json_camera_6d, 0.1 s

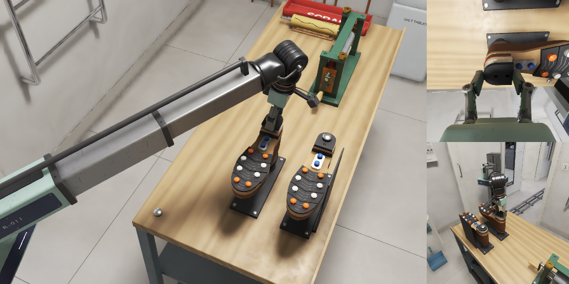R 177 -69 1371, -7 63 77, -43 68 -59, 58. Base. Camera 1210, -1 -66 -75
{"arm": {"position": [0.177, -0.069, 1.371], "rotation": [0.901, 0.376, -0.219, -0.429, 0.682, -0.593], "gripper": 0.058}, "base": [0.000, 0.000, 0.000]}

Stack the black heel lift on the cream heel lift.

{"arm": {"position": [0.177, -0.064, 1.377], "rotation": [0.900, 0.376, -0.219, -0.429, 0.682, -0.593], "gripper": 0.049}, "base": [0.000, 0.000, 0.000]}
